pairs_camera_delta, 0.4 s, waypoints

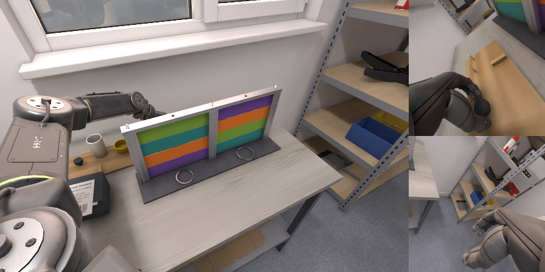R 529 141 256, 0 75 66, 48 -58 66, 40, tips 13 12 105, 20 66 105, 5 65 105, -8 34 55, -18 33 50. L -161 -14 824, 0 75 66, -76 43 -49, 40, tips 12 -13 105, 20 -66 106, 6 -66 105, -8 -34 56, -18 -33 50. Base. Head 34 41. Camera 569, 0 -75 -66

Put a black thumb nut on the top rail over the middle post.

R: position x=+0 y=+0 z=+0 rotation rx=+0.1 ry=+0.0 rz=+0.1 grip=+1 thumb thumb_x=+0 thumb_y=+0 thumb_z=+0 index index_x=+0 index_y=+0 index_z=+0 middle middle_x=+0 middle_y=+0 middle_z=+0 ring ring_x=+0 ring_y=+0 ring_z=+0 little little_x=+0 little_y=+0 little_z=-1 | L: position x=+0 y=+1 z=+1 rotation rx=+0.0 ry=+0.0 rz=+0.1 grip=-12 thumb thumb_x=+0 thumb_y=-7 thumb_z=+0 index index_x=+0 index_y=+8 index_z=+0 middle middle_x=+0 middle_y=+6 middle_z=+0 ring ring_x=+0 ring_y=+0 ring_z=-1 little little_x=+0 little_y=+0 little_z=+0 | base forward=+0 left=+0 turn_left=+0.0 | head pan=-0.1 tilt=+0.0
